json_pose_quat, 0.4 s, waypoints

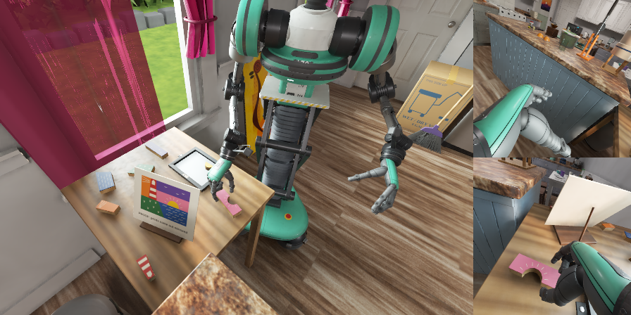R 425 -183 836, 24 28 -93, 80 -61 2, 35, tips 15 12 124, 15 81 126, 6 44 74, -10 40 66, -21 39 60. L 383 270 967, 41 -71 -57, -86 -51 2, 96, tips 15 12 123, 21 -106 124, 4 -106 125, -13 -107 122, -28 -104 102. Base. Camera 903 -26 1532, -69 -17 -70, -26 96 3
{"right": {"position": [0.425, -0.183, 0.836], "rotation": [0.074, -0.879, -0.438, -0.172], "gripper": 0.035, "thumb": [0.015, 0.012, 0.124], "index": [0.015, 0.081, 0.126], "middle": [0.006, 0.044, 0.074], "ring": [-0.010, 0.040, 0.066], "little": [-0.021, 0.039, 0.060]}, "left": {"position": [0.383, 0.270, 0.967], "rotation": [0.235, 0.774, -0.433, 0.398], "gripper": 0.096, "thumb": [0.015, 0.012, 0.123], "index": [0.021, -0.106, 0.124], "middle": [0.004, -0.106, 0.125], "ring": [-0.013, -0.107, 0.122], "little": [-0.028, -0.104, 0.102]}, "base": [0.000, 0.000, 0.000]}

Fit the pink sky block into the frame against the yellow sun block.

{"right": {"position": [0.425, -0.184, 0.821], "rotation": [0.071, -0.882, -0.434, -0.169], "middle": [0.006, 0.043, 0.074], "ring": [-0.010, 0.041, 0.065]}}
